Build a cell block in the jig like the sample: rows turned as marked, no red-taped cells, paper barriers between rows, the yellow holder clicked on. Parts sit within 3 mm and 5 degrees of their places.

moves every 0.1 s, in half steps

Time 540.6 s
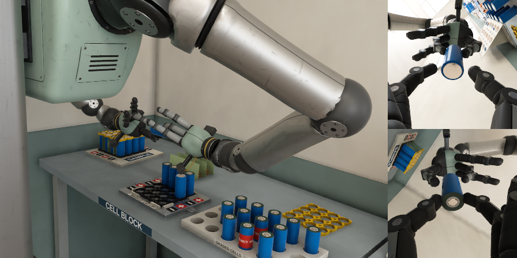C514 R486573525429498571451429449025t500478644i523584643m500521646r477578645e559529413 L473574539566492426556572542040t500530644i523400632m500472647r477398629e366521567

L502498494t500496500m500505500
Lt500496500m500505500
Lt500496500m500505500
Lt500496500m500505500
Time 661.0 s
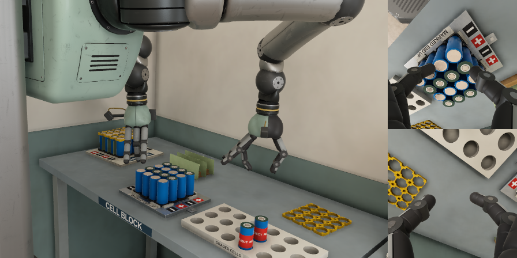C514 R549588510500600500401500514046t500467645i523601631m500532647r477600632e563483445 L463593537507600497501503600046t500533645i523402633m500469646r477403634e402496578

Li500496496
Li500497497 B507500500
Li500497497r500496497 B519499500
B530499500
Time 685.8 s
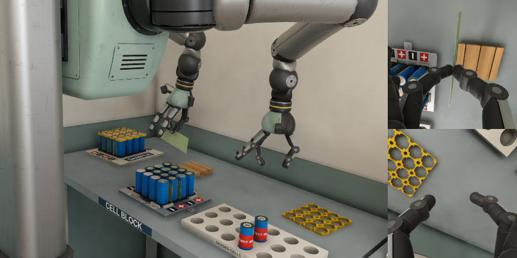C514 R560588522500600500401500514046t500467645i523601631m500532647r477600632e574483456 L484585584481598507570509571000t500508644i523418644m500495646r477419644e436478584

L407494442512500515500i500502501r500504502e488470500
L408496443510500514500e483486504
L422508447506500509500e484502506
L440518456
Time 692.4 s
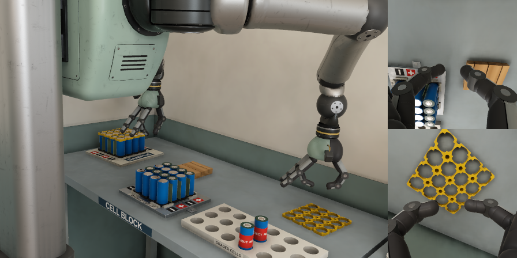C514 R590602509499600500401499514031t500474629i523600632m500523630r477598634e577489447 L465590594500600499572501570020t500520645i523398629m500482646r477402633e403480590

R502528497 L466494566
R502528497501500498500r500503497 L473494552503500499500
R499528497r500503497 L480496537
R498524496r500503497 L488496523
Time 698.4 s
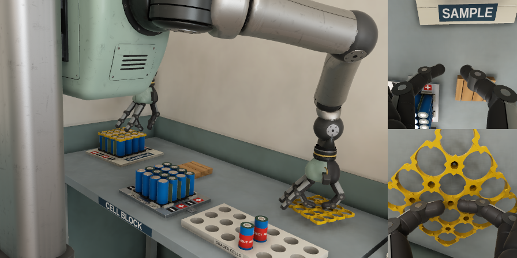C514 R591615511500600500401500513015t500481629i523595635m500514630r477597634e574500452 L460589605500600500572500570020t500520645i523398629m500482646r477402633e397480590

R497414501r500498502e509444489
R478412505
R445432512r500499500
R420456517500498500500r500501499
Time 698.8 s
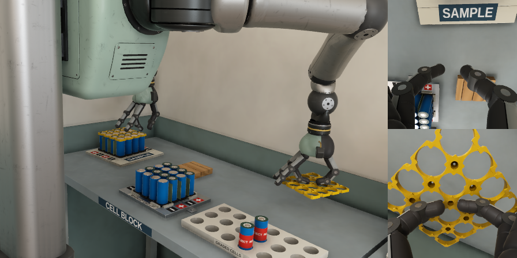C514 R586600512501600500401501513014t500481629i523595636m500514630r477596635e577489449 L460589605500600500572500570020t500520645i523398629m500482646r477402633e397480590

R406482520500494500500
R399496523500492500500
R395500525499492502500e483502544
R397500523499492502500e481498552
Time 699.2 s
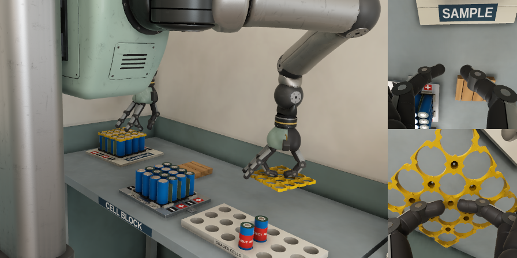C514 R561598518501600500400501507014t500481629i523595636m500514631r477596635e575488454 L460589605500600500572500570020t500520645i523398629m500482646r477402633e397480590

R397498523500490500500e480504553
R398498522500488500500
R398498522500490500500
R398498522500490500500
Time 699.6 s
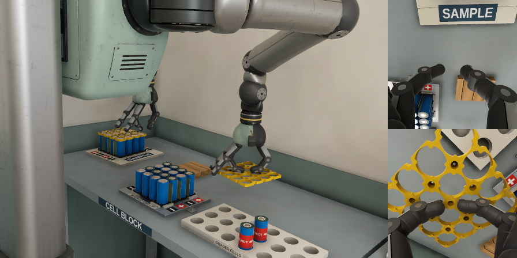C514 R542598523501600499400501500014t500481629i523595636m500514631r477596635e569489466 L460589605500600500572500570020t500520645i523398629m500482646r477402633e397480590

R400498521500488500500
R398498522500488500500
R399500520500490500500e449508567
R398498522501490498500
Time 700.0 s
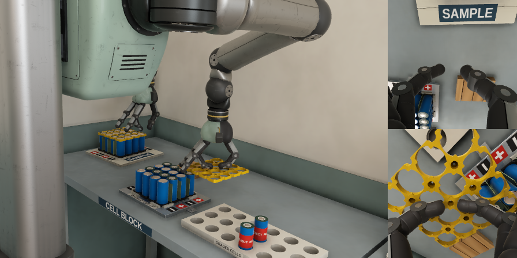C514 R517598529502600499400502491014t500481629i523595636m500514631r477596635e560491479 L460589605500600500572500570020t500520645i523398629m500482646r477402633e397480590

R398498522501492498500
R400498521500492500500
R402498522500492500500
R409500519
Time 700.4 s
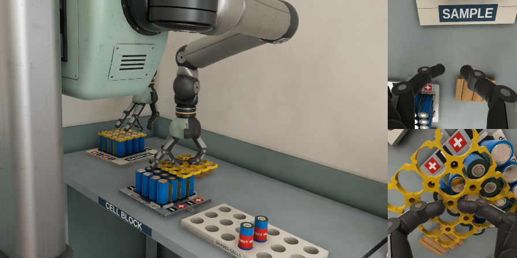C514 R494598534503600499401503485014t500481629i523595636m500514631r477596635e546494493 L459589605500600500572500570020t500520645i523398629m500482646r477402633e397480590

R421502515
R440506511
R460514507
R477514502
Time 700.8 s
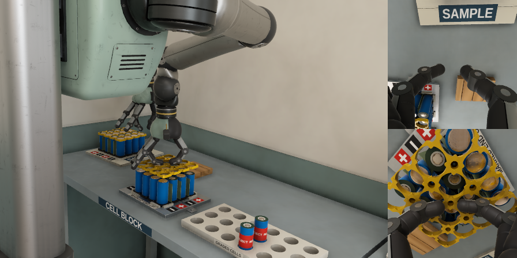C514 R483600537503600499401503485014t500481629i523595636m500514631r477596635e536498499 L459589605500600500572500570020t500520645i523398629m500482646r477402633e397480590

R492506497
hold
hold
hold
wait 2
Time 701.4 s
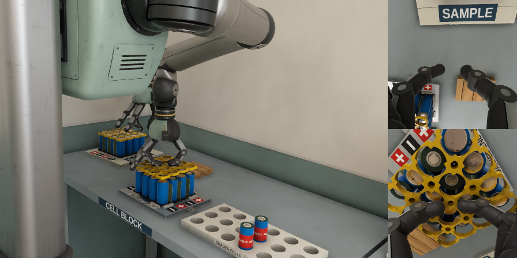C514 R482601537503600500401503485014t500481629i523595636m500514631r477596635e535498500 L459589605500600500572500570020t500520645i523398629m500482646r477402633e397480590

R501498498
hold
hold
hold
R502504497499500504500
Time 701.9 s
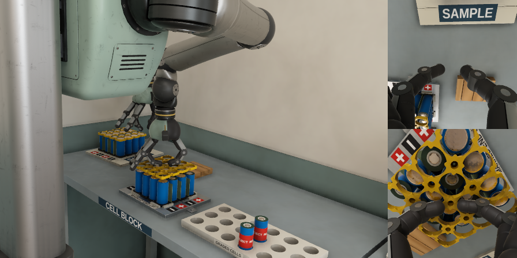C514 R482601537503600500401503485014t500481629i523595636m500514631r477596635e535498500 L460589605500600500572500570020t500520645i523398629m500482646r477402633e397480590

R502512497497500508500e509504494
R502512497
R501510496
R499508497502500501500t500503499m500494496
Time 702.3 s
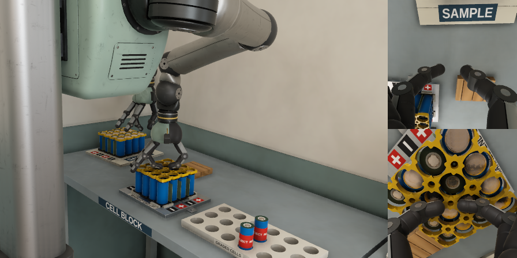C514 R482604537499600498401499485014t500481629i523595636m500514631r477596635e536500499 L460589605500600500572500570020t500520645i523398629m500482646r477402633e397480590

R499506497
R501506496
R499506497
hold
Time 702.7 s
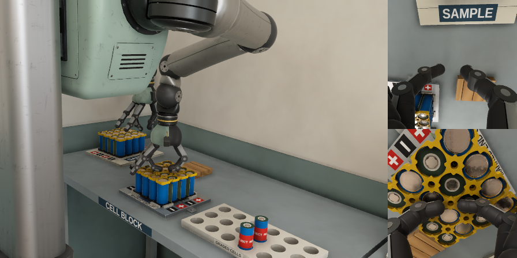C514 R482606537499600499401499485014t500481629i523595636m500514630r477596635e536501499 L459589605500600500572500570020t500520645i523398629m500482646r477402633e397480590

hold
Rt500502499m500495497r500504497
Rt500501500m500498499r500501500
Rt500499500m500501500
Rr500499501
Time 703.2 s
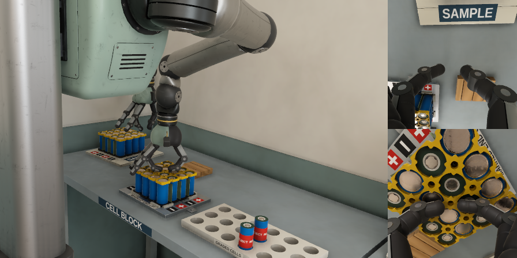C514 R482606537499600499401499485015t500481629i523595636m500514630r477597634e536501499 L460589605500600500572500570020t500520645i523398629m500482646r477402633e397480590

Rt500498500m500502500r500498502
Rt500498500
Rt500496500m500505500r500499500
Rm500505500
R502500497t500498500m500503500r500501499
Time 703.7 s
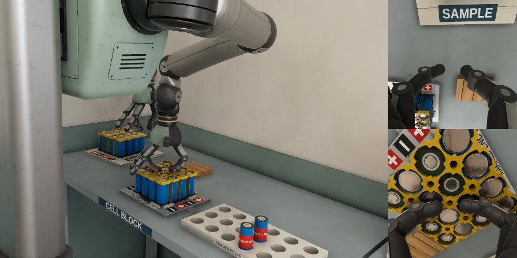C514 R482606537499600499401499485022t500478629i523595636m500518630r477595635e536501499 L459589605500600500572500570020t500520645i523398629m500482646r477402633e397480590

hold
hold
R501494496
R501492496
R501490498501500498500i500501499m500501500
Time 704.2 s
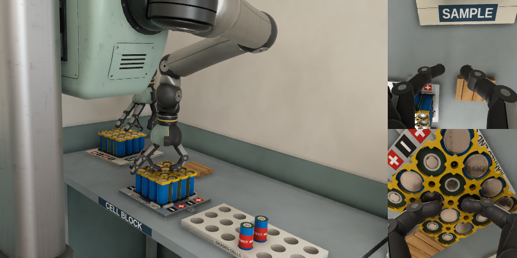C514 R482605537499600499401499485023t500477628i523595636m500519630r477596634e536500499 L460589605500600500572500570020t500520645i523398629m500482646r477402633e397480590

R501488498i500504497m500502500r500503498
R499488497i500506495r500505496
R501490496503500499500t500501500i500506495r500505496
hold
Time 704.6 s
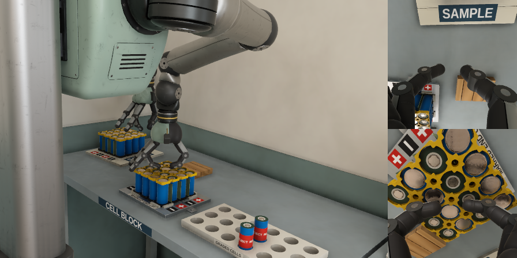C514 R483603537500600500401500485025t500477628i523600632m500520630r477601631e536499499 L459589605500600500572500570020t500520645i523398629m500482646r477402633e397480590

R499496497i500503498r500502498
hold
hold
R499500497t500501500m500498500
Rt500505500m500495500
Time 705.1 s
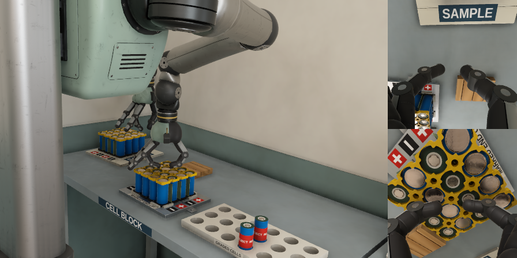C514 R482603537500600500401500485024t500478628i523603629m500520630r477600631e536499499 L460589605500600500572500570020t500520645i523398629m500482646r477402633e397480590

R501502496
Rm500495500
R501502498t500503500m500495500
R501502498t500503500m500495500
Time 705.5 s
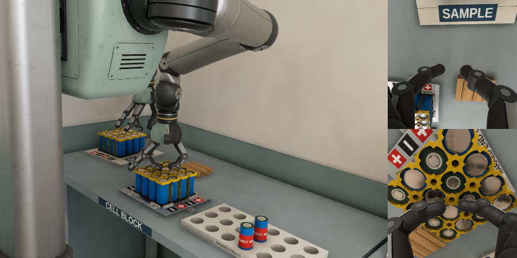C514 R483604537500600500401500485013t500483629i523602629m500514631r477600631e536499499 L460589605500600500572500570020t500520645i523398629m500482646r477402633e397480590

R499502497t500503500m500495500
R499504497t500503500m500497500
R501510496t500504500
R501516496t500501499m500497499
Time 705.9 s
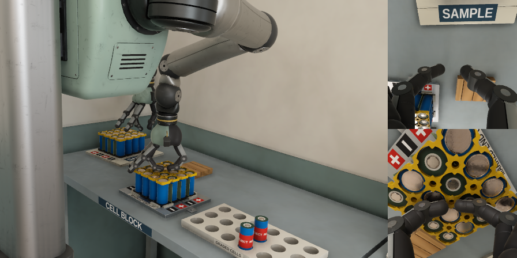C514 R483605537500600500401500485006t500486628i523602629m500510630r477600631e536500499 L459589605500600500572500570020t500520645i523398629m500482646r477402633e397480590

R501518496t500505497i500497502m500491495r500500499
R501526496t500508496i500494505m500485492r500497502
R501530496t500512494i500494505m500481488r500494504
R496532495t500509497i500494505m500487493r500493505
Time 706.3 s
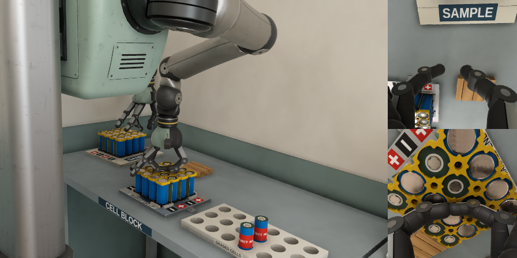C514 R483607537500600501401500485000t500489623i523597634m500502624r477599633e536502498 L460589605500600500572500570020t500520645i523398629m500482646r477402633e397480590

Rt500507500i500494505m500491496r500492506
Rt500506501i500493505m500492498r500491507
R497518493i500493505m500493498
R497508493t500505502m500494499
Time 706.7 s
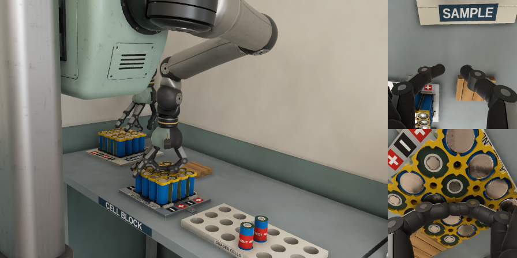C514 R483607537499600501401500486000t500489624i523590640m500502625r477597634e536502498 L459589605500600500572500570020t500520645i523398629m500482646r477402633e397480590

R497502493i500495503m500495499r500492506
R497498493i500497502m500497499
R498498492t500503501m500499500
R500500493t500502501i500498501m500501500
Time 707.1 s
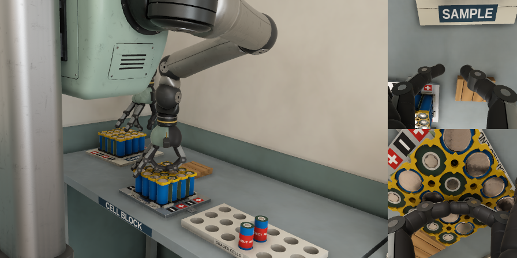C514 R482606538500600500401500486000t500490626i523586642m500503627r477593637e536501498 L459589605500600500572500570020t500520645i523398629m500482646r477402633e397480590

Rt500499503i500513491m500507503r500510492
Rm500506503
R502500494t500497503m500506503r500510491
R502494494t500492503m500509502
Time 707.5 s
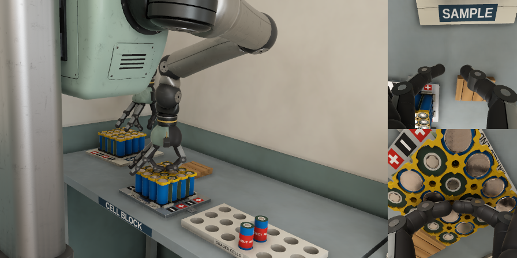C514 R482606537500600500401500485000t500490627i523596635m500508629r477601631e536501499 L460589605500600500572500570020t500520645i523398629m500482646r477402633e397480590

R501484496t500487503i500504497m500513502r500502498
R501464496t500486501m500514501
R505446492t500488501i500504496m500511500
R527440477t500489501i500504497m500510500r500499501
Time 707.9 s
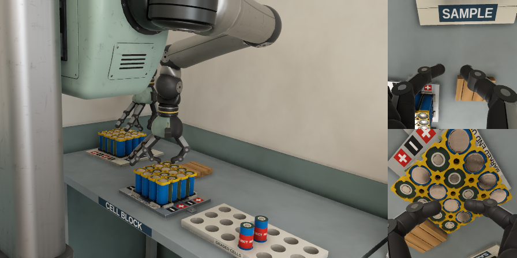C514 R483599537500600500401500485027t500477629i523600632m500522631r477603628e538497498 L460589605500600500572500570020t500520645i523398629m500482646r477402633e397480590

R548442462t500489501m500510500e554458468
R567458448t500489504m500511505e564462456
R578474443t500488508m500511509
R579482441t500488512m500512513
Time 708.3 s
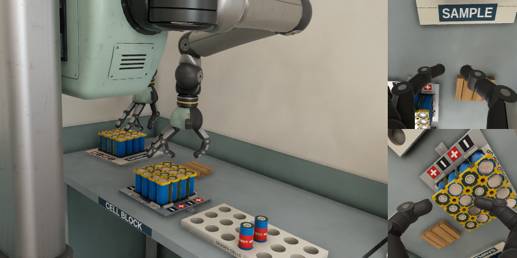C514 R497589527500600501401500485052t500465633i523602629m500535635r477602629e552489488 L460589605500600500572500570020t500520645i523398629m500482646r477402633e397480590

R573486443t500491510m500508510
R563486450
R554486457t500498503
R543490466
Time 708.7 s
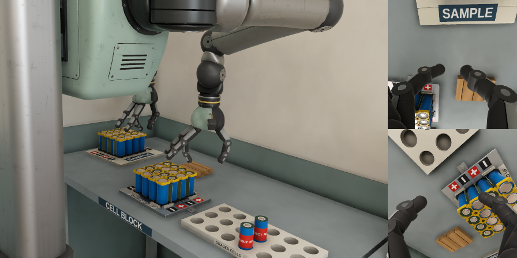C514 R511586516500600501401500485070t500455644i523602629m500543645r477602629e564486474 L460589605500600500572500570020t500520645i523398629m500482646r477402633e397480590

R531492475
R516496486
hold
hold
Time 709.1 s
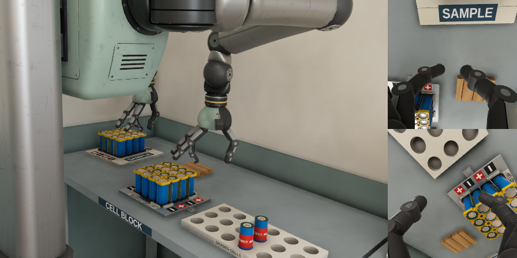C514 R516585513500600500401500485070t500456644i523602629m500543645r477602629e567485470 L460589605500600500572500570020t500520645i523398629m500482646r477402633e397480590

hold
hold
hold
hold
